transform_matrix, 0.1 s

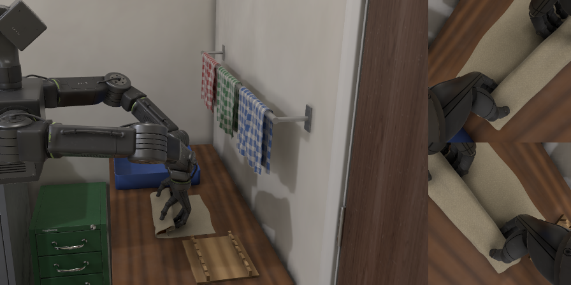R 466 -30 28, -66 -4 -75, 75 4 -66, 21, tips 12 23 105, 17 56 105, 3 56 105, -11 57 103, -23 59 92. L 483 132 29, -65 13 -75, -73 14 66, 21, tips 12 -23 104, 18 -57 105, 3 -56 105, -10 -57 102, -23 -59 92. Base. Camera 205 -1436 781, 26 91 -33, 96 -27 2
right matrix: -0.057 0.748 -0.661 0.466 0.998 0.044 -0.036 -0.030 0.002 -0.662 -0.749 0.028; gripper: 0.021; thumb: 0.012 0.023 0.105; index: 0.017 0.056 0.105; middle: 0.003 0.056 0.105; ring: -0.011 0.057 0.103; little: -0.023 0.059 0.092
left matrix: -0.194 -0.734 -0.651 0.483 -0.981 0.143 0.130 0.132 -0.002 0.664 -0.748 0.029; gripper: 0.021; thumb: 0.012 -0.023 0.104; index: 0.018 -0.057 0.105; middle: 0.003 -0.056 0.105; ring: -0.010 -0.057 0.102; little: -0.023 -0.059 0.092
base: 0.000 0.000 0.000

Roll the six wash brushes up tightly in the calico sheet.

right matrix: -0.057 0.792 -0.608 0.470 0.998 0.046 -0.034 -0.030 0.001 -0.609 -0.793 0.029; gripper: 0.026; thumb: 0.012 0.020 0.105; index: 0.017 0.059 0.105; middle: 0.003 0.059 0.105; ring: -0.011 0.060 0.103; little: -0.023 0.062 0.092
left matrix: -0.185 -0.775 -0.604 0.486 -0.983 0.141 0.119 0.132 -0.007 0.616 -0.788 0.028; gripper: 0.026; thumb: 0.012 -0.020 0.104; index: 0.018 -0.059 0.105; middle: 0.003 -0.059 0.105; ring: -0.010 -0.060 0.102; little: -0.023 -0.062 0.092
